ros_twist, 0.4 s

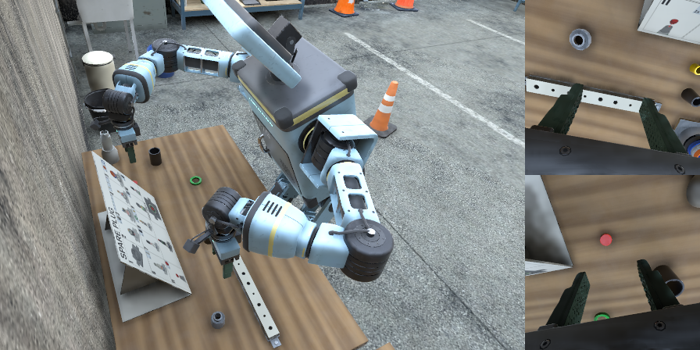R 544 -211 149, -1 -1 -100, 6 -100 1, 57. L 412 336 171, 1 0 -100, 0 -100 0, 67. Base. Camera 600 819 954, -37 -64 -67, -90 43 8

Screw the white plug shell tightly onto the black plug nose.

right_twist: {linear: {x: 0.074, y: -0.221, z: 0.011}, angular: {x: -0.01, y: 0.01, z: -0.13}}
right_gripper: {position: 0.054}
left_twist: {linear: {x: 0.000, y: 0.000, z: 0.000}, angular: {x: 0.00, y: 0.00, z: 0.00}}
left_gripper: {position: 0.067}
cmd_vel: {linear: {x: 0.000, y: 0.000}, angular: {z: 0.000}}
